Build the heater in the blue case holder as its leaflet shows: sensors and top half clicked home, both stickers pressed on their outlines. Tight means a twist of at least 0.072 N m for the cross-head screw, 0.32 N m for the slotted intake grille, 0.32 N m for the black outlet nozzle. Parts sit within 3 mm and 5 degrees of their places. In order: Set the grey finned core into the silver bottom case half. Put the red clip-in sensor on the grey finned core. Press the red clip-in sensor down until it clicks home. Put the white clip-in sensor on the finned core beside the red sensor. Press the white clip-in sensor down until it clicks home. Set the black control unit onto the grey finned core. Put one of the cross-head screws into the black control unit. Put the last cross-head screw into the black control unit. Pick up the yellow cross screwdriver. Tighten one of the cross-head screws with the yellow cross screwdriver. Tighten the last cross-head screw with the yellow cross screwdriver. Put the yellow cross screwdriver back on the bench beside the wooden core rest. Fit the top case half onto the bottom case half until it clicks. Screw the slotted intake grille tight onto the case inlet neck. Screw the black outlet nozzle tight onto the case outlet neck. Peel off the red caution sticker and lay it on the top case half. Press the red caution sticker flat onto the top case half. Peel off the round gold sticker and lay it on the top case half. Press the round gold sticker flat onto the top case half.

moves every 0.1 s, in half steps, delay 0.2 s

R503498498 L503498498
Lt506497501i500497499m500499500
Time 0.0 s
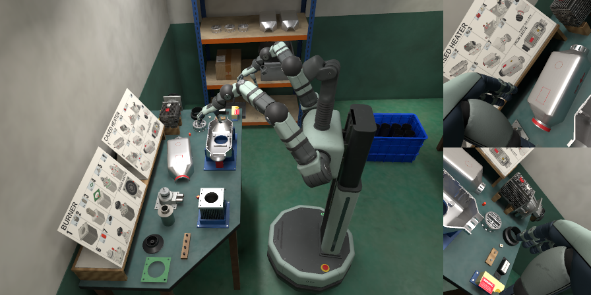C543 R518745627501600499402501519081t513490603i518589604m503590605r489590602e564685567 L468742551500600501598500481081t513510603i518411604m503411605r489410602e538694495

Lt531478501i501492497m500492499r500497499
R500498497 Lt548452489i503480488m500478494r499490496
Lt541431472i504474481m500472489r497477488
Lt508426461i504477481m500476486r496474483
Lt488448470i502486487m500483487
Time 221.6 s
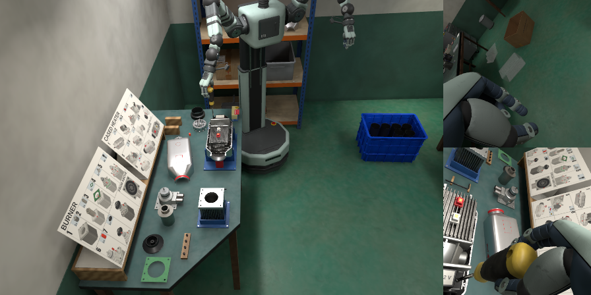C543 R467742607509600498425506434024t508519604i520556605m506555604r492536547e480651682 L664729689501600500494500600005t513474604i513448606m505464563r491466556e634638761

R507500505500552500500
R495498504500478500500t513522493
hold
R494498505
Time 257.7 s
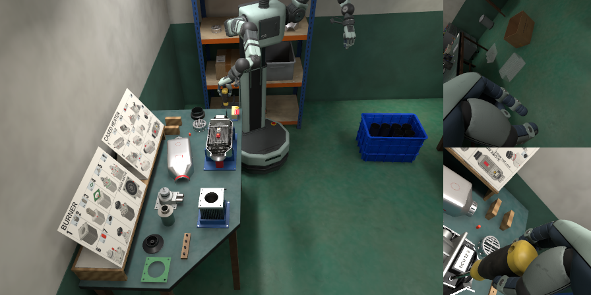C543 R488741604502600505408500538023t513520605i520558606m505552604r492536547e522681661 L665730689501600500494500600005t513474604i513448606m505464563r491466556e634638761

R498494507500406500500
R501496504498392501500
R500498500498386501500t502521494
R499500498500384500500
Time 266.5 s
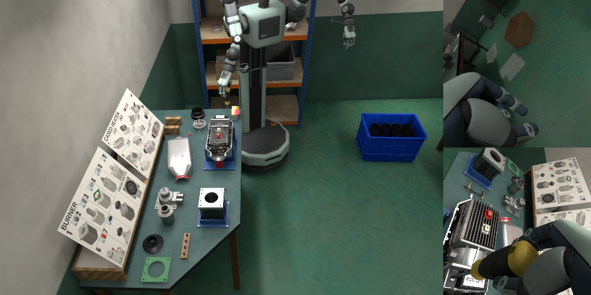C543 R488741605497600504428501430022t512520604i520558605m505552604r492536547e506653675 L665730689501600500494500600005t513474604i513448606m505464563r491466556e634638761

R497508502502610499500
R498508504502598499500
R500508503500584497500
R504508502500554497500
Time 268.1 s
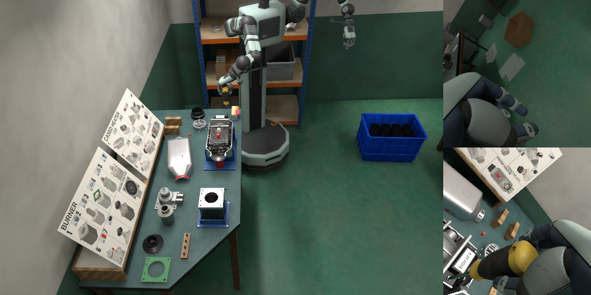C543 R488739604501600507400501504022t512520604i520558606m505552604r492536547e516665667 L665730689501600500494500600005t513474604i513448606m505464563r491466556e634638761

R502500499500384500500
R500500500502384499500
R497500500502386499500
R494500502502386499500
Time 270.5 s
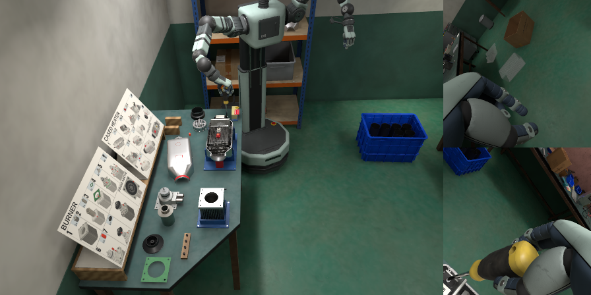C543 R488740603498600499600502495022t512520604i520558606m505552605r492536547e468674671 L664729689501600500494500600005t513474604i513448606m505464563r491466556e634638761

R501510502500508500500
R498508501502548499500
R492506503502592499500
R488506507502614499500e505420555
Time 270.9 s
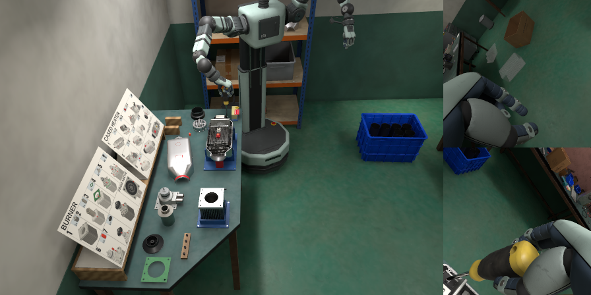C543 R488741602498600499599502489022t511520604i520557605m505552604r492536547e468671672 L664729689501600500494500600005t513474604i513448606m505464563r491466556e634638761

R486506508500618500500t504520494m501496498e513430551
R488506507501618502500e527440540
R489506509503618500500
R493506511502618499500
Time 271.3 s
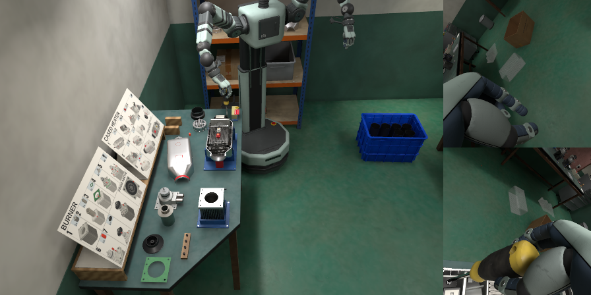C543 R487741603498600501559502420022t511520604i520557605m505552604r492536547e471655683 L664729690501600500494500600005t513474604i513448606m505464563r491466556e634638761

R494506512500618500500
R497506512500618500500
R499506511500618500500
R502504512501618502500
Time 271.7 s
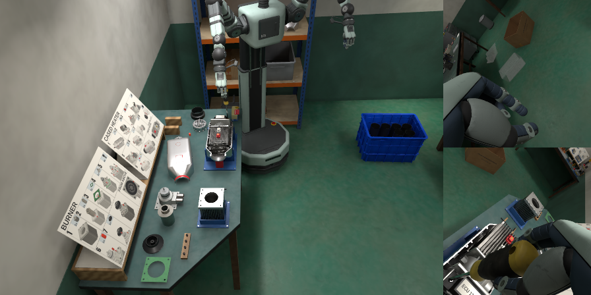C543 R485741605500600503477503403022t511520604i520557605m506552604r492536547e487648683 L664729689501600500494500600005t513474604i513448606m505464563r491466556e634638761

R502500509500620500500
R503498510500620500500
R506498511500618500500
R507498509500608500500
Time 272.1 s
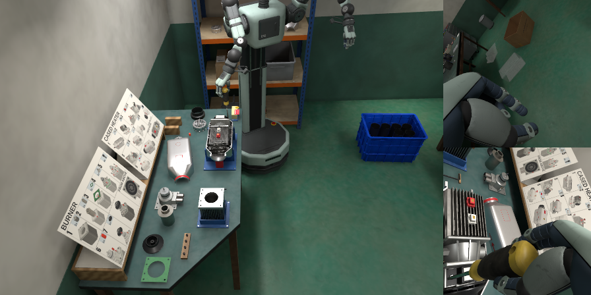C543 R486742606502600502410503456022t512520604i520558605m506552604r492536547e506655673 L665730689501600500494500600005t513474604i513448606m505464563r491466556e634638761

R505500506501600502500
R507500505500574500500
R507500502t504520494
R501498504500508500500
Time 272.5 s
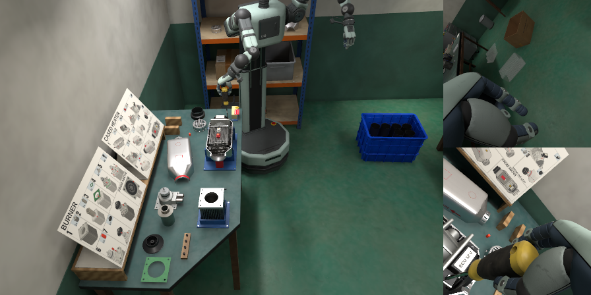C543 R487742607502600501405502531022t512520604i520558606m506552604r492536547e518674663 L665729689501600500494500600005t513474604i513448606m505464563r491466556e634638761

hold
hold
hold
hold
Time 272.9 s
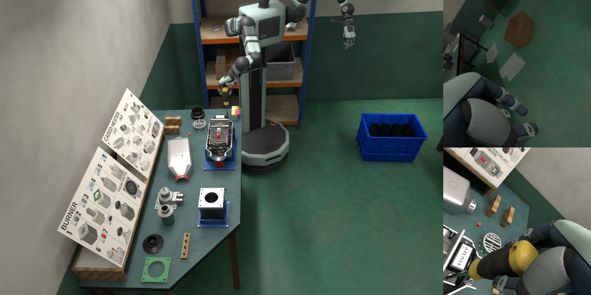C543 R488742607503600500408502539022t513520604i520558606m506552604r492536547e519676662 L664729689501600500494500600005t513474604i513448606m505464563r491466556e634638761

hold
R495500504
hold
hold
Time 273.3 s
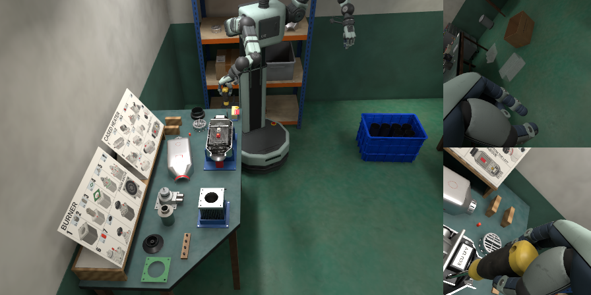C543 R488742607503600500408502539022t513520604i520558606m506552604r492536547e519676662 L665730689501600500494500600005t513474604i513448606m505464563r491466556e634638761

hold
hold
R498486504
R497476505500494500500
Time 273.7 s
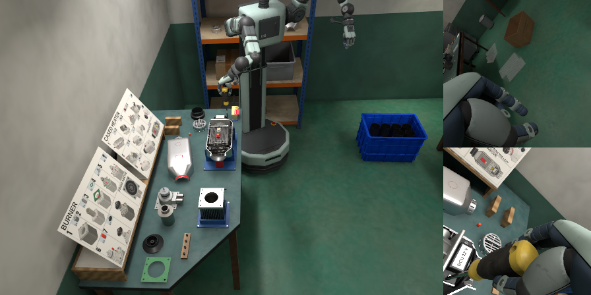C543 R487742607503600500408502539022t513520604i520558606m506552604r492536547e519676662 L665729689501600500494500600005t513474604i513448606m505464563r491466556e634638761

R491482505501462502500
R488494504500426503500
R491496502498404501500
R494496499499392498500
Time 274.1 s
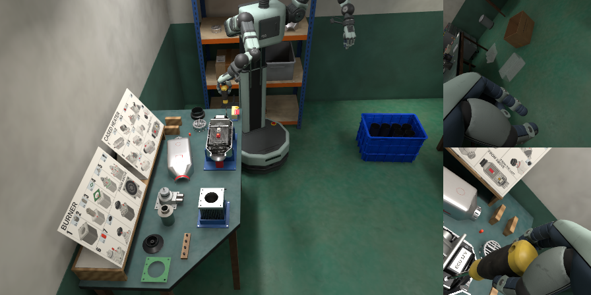C543 R486739607502600502401501512023t513520604i520558606m506552604r492536547e514665667 L665730689500600500494500600005t513474604i513448606m505464563r491466556e634638761

R495498497500386500500e434434555
R495498494498384501500
R495498491498384501500t501521494m500497499
R495500491500384500500
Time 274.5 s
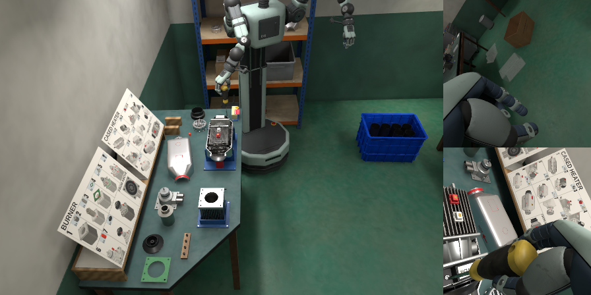C543 R485739606501600503425502434023t513520604i520558606m506552604r492536547e498650679 L664729689501600500494500600005t513474604i513448606m505464563r491466556e634638761

R497500492500384500500
R497498492500384500500
R499498493500384500500
R501500494500384500500
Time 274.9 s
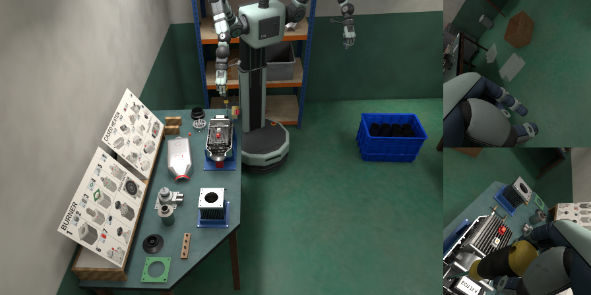C543 R486739604499600503502503400022t512520604i520558606m506552604r492536547e478649686 L664729689501600500494500600005t513474604i513448606m505464563r491466556e634638761

R503500495498384501500
R505500496498382501500
R506498501500382500500
R508498504501384502500
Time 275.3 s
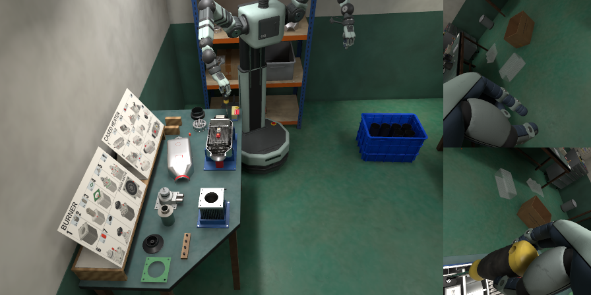C543 R487739603498600500578502437022t512520604i520558606m506552604r492536547e468660681 L664729689501600500494500600005t513474604i513448606m505464563r491466556e634638761

R502500506501410502500
R499500506500456500500
hold
hold
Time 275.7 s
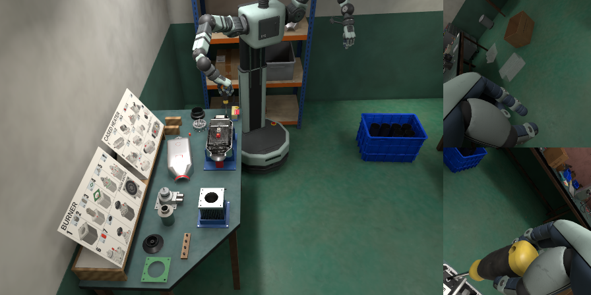C543 R488740602498600499600502495022t512520604i520558606m506552604r492536547e468674671 L664730689501600500494500600005t513474604i513448606m505464563r491466556e634638761

hold
hold
hold
R504498502
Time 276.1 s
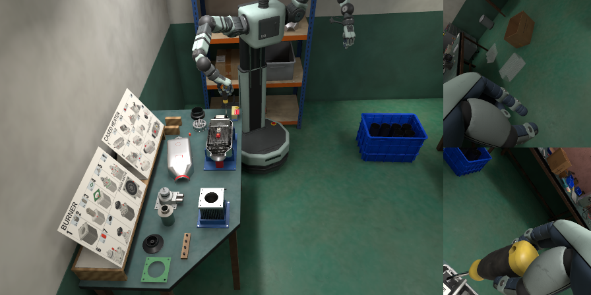C543 R488739603498600499600502495022t512520604i520558606m506552604r492536547e468674671 L664729689501600500494500600005t513474604i513448606m505464563r491466556e634638761

hold
hold
hold
R500500500
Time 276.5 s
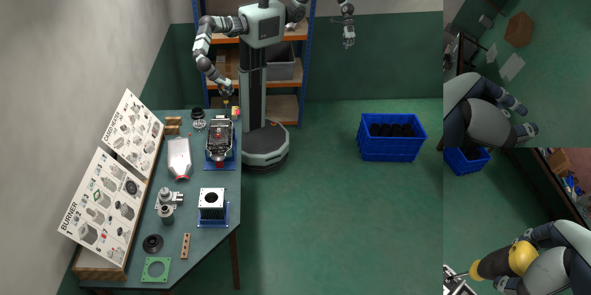C543 R488739603498600499600502495022t512520604i520558606m506552604r492536547e468674671 L664729689501600500494500600005t513474604i513448606m505464563r491466556e634638761

R500504497
hold
R501500502
R501502504
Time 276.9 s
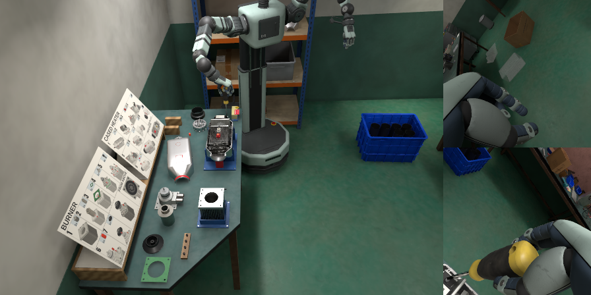C543 R488740602498600499600502495022t512520604i520558606m506552604r492536547e468675670 L664729689501600500494500600005t513474604i513448606m505464563r491466556e634638761

R501506504
R501508504
R501508502500508500500
R498506501500548500500
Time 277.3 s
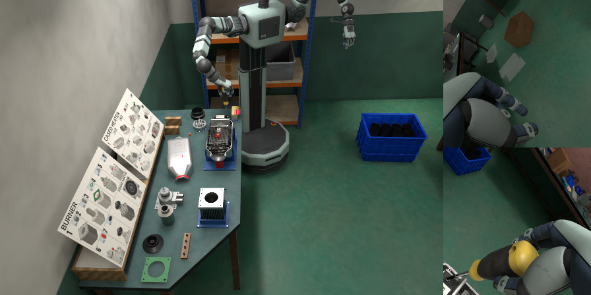C543 R488742602498600499600502495022t512520604i520558606m506552604r492536547e468675670 L664729689501600500494500600005t513474604i513448606m505464563r491466556e634638761

R492504503500592500500t504520494m500496498
R486502508500614500500e498420558
R485502510502618499500
R487502510502620499500t506520494
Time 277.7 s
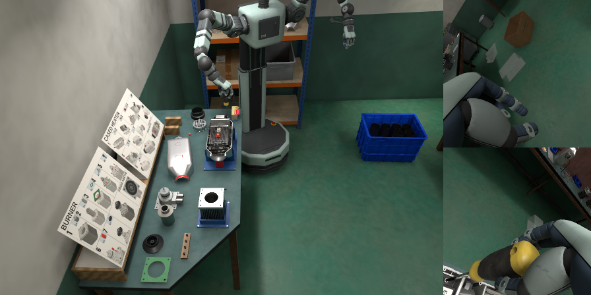C543 R487742602498600500582502443022t510520604i520557605m505552604r492536547e468663678 L664729689501600500494500600005t513474604i513448606m505464563r491466556e634638761

R490504510500620500500
R493502511501618502500t509520494m500495498
R503498498500456500500
Rt513521494
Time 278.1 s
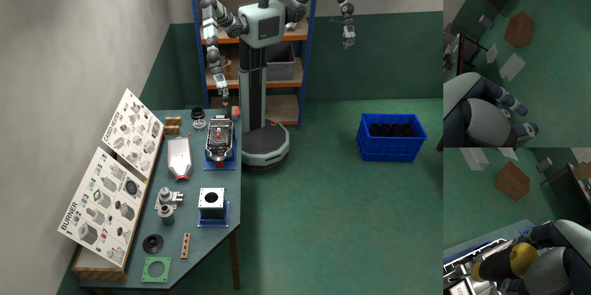C543 R485742603500600503509503400022t507520604i520556605m506553604r492536547e476652684 L664729689501600500494500600005t513474604i513448606m505464563r491466556e634638761

hold
Rt504521494m500497499
Rt500521494m500498500
R505500503500506500500
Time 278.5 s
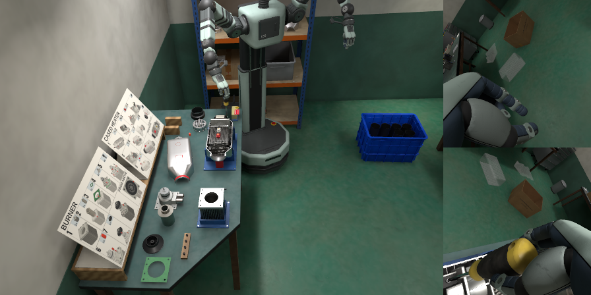C543 R485742602499600502548502412022t517519604i519558606m505551603r492536547e470656683 L664729689501600500494500600005t513474604i513448606m505464563r491466556e634638761

R504500502500516500500
R501500504500526500500
R497500505500528500500
R497500505500522500500
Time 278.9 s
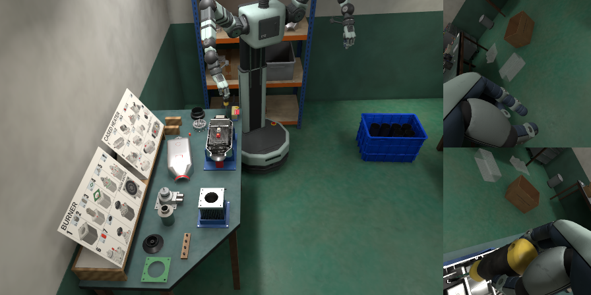C543 R486742602499600502538502408022t514519604i519558606m505551604r492536547e471655684 L665730689501600500494500600005t513474604i513448606m505464563r491466556e634638761

hold
R500500503
hold
hold
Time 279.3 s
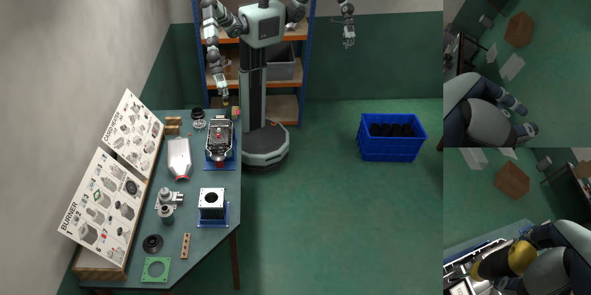C543 R486742603499600502530502404022t511520604i520557606m505552604r492536547e472653684 L664729689501600500494500600005t513474604i513448606m505464563r491466556e634638761

R498500504500516500500
R498500504500530500500
R498500504500522500500
Rt508520495m500495498
R500498503500502500500
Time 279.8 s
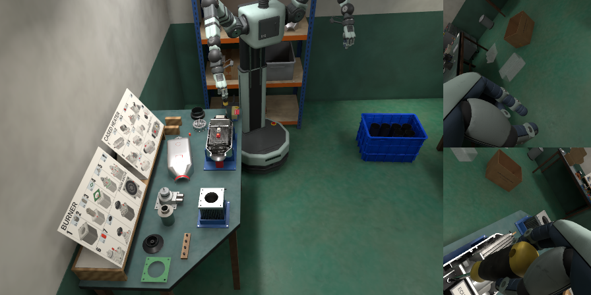C543 R485742603500600502517502401022t509520604i520557605m505552604r492536547e474652684 L664729689501600500494500600005t513474604i513448606m505464563r491466556e634638761

R500498503500502500500t510521494
hold
R500500503500496500500
R503500500500468500500
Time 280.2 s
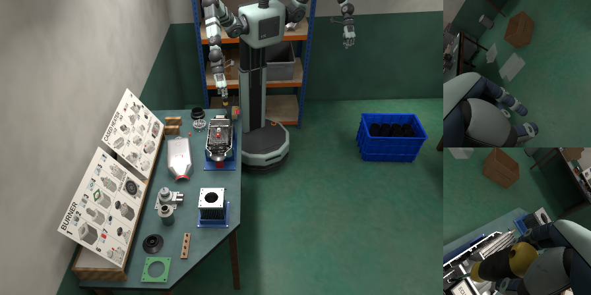C543 R485742603500600502516502401022t509520604i520557605m505552604r492536547e474652685 L664729689501600500494500600005t513474604i513448606m505464563r491466556e634638761

R503498498500444500500
R499488498500458500500
R498474501500484500500
R501452502t503522494m500498499
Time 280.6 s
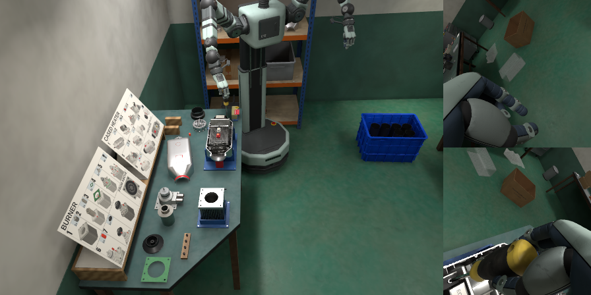C543 R486742602499600503543503410022t515519605i519557606m505551604r492536547e471655684 L664729689501600500494500600005t513474604i513448606m505464563r491466556e634638761

R504438505
R502430506t500522493
R501432504
R500458503
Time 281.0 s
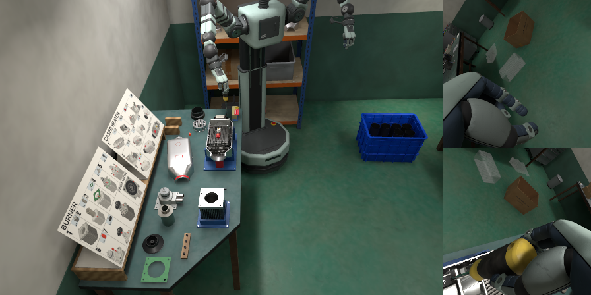C543 R486730602499600502544502410022t516519605i519558606m505550604r492536547e472651688 L664729689501600500494500600005t513474604i513448606m505464563r491466556e634638761

R500484503
R498498501t501521494
hold
hold
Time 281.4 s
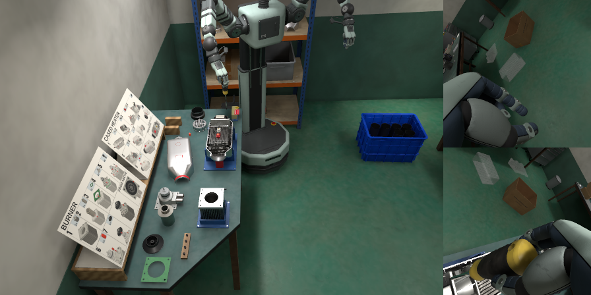C543 R486724602499600502544502410022t515519604i519558606m505551604r492536547e473649690 L664729689501600500494500600005t513474604i513448606m505464563r491466556e634638761

hold
Rt500521494
hold
hold
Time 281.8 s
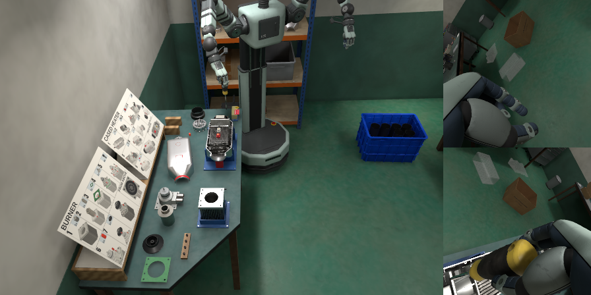C543 R486725602499600502544503410022t514519604i519558606m505551604r492536547e473649690 L664729689501600500494500600005t513474604i513448606m505464563r491466556e634638761

R500498503
B499497493
B498492479
B496487464
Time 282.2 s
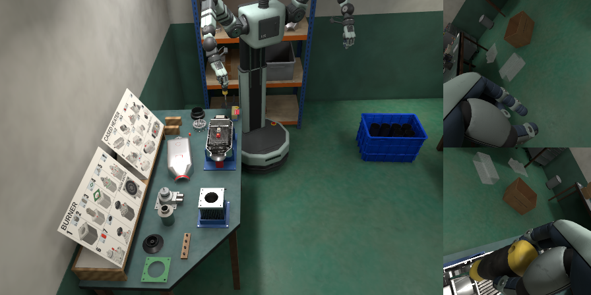C543 R485725603499600502543503410022t512519604i519558606m505551604r492536547e472649690 L664730688500600500494500600005t513474604i513448606m505464563r491466556e634638760

B494482452
B493478441
B492475433
B491473429
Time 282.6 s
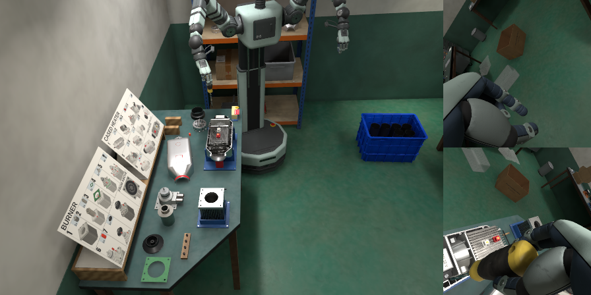C543 R455724612499600503530503405022t512519604i519558606m505551604r492536547e455649701 L645730673500600500508500600005t513474604i513448606m505464563r491466556e625638748

B490472427
B491473428
B491475433
B492478441
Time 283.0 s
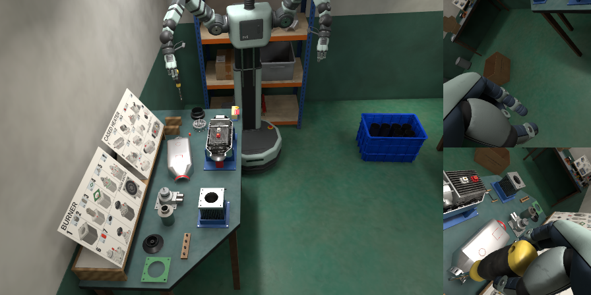C543 R412725636500600503509503400022t512519604i519558606m505551604r492536547e431649722 L609729653501600500529500596005t513474604i513448606m505464563r491466556e607638732

R507496502 B494482451
B496487464
B498492479
hold
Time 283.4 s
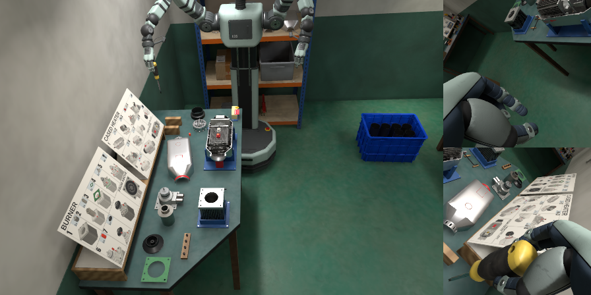C543 R385725657501600502494502400022t512519604i519558606m505551604r492536547e417649740 L583729645501600500543500590005t513474604i513448606m505464563r491466556e593638722

hold
hold
hold
hold
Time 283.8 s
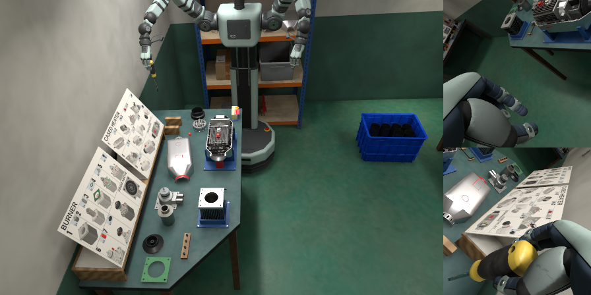C543 R384724659500600503493503400022t512519604i519558606m505551604r492536547e416649741 L582730644500600500544500590005t513474604i513448606m505464563r491466556e592638721

hold
hold
hold
hold
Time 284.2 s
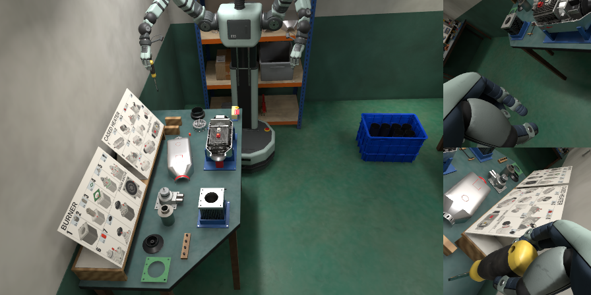C543 R383725659501600502493502400022t512519604i519558606m505551604r492536547e416649741 L581729644501600500545500590005t513474604i513448606m505464563r491466556e592638722

R504508502498492504500
R504520502493482508500
R504532502492474512500
R504536502492470512500
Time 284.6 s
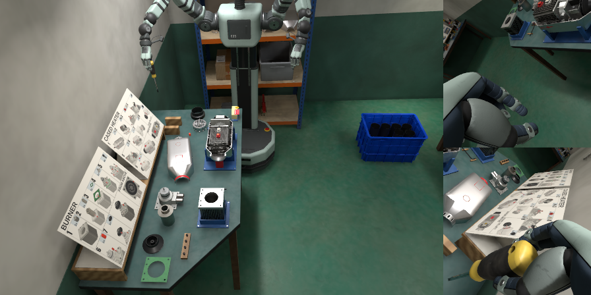C543 R384727659498600500499500400022t512520604i519558606m505551604r492536547e415650741 L582729644501600500545500590005t513474604i513448606m505464563r491466556e592638722

R504536502490470513500
R504538502490470513500
R506538501491468515500
R506536501491468515500
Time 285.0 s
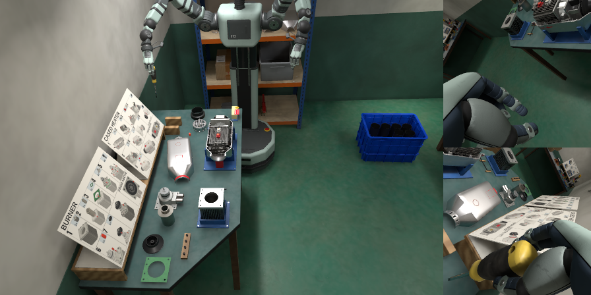C543 R384735658489599492521495402022t512520604i519558606m505551604r492536547e411653740 L581729644501600500545500590005t513474604i513448606m505464563r491466556e592638722

R504536502490468513500
R502538503490470513500
R502538503490470513500
R504538502493468513500
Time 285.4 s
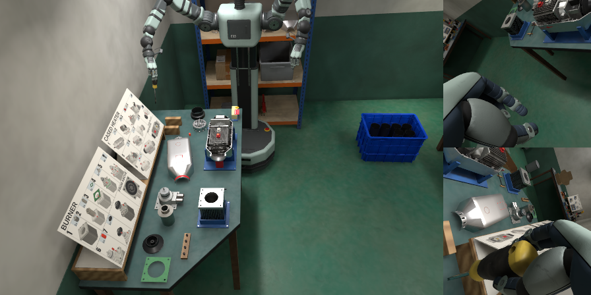C543 R384744658482597482545491411022t512520604i519558606m505551604r492536547e407659738 L582729644501600500545500590005t513474604i513448606m505464563r491466556e592638722

R506538501493468513500
R506538501490468513500
R504536502490470513500
R502536503490470513500
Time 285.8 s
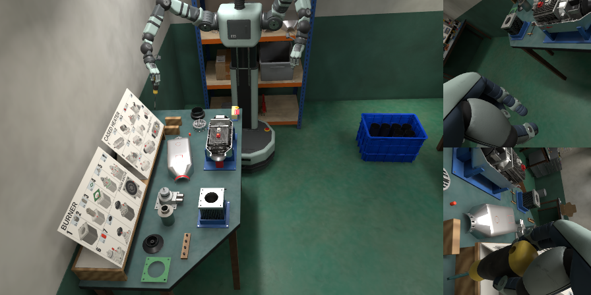C543 R385752657478593471565491425022t512520604i519558606m505551604r492536547e404665735 L581729644501600500545500590005t513474604i513448606m505464563r491466556e592638722

R504536502490468513500
R503538500491468515500
R503538500491470515500
R504538502490470513500
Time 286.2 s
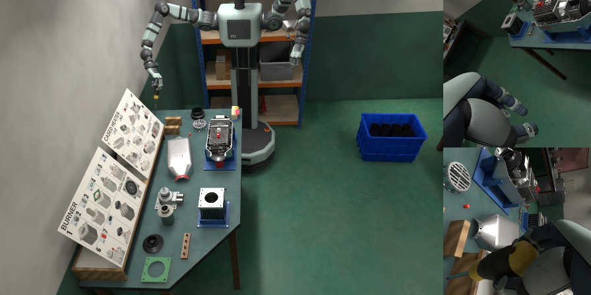C543 R385761657478588459582494443022t512520604i519558606m505551604r492536547e401673732 L581729644501600500545500590005t513474604i513448606m505464563r491466556e592638722

R504538502490468513500
R504538502490470513500t501521494m501498500
R504538502490470513500
R501540502492472512500
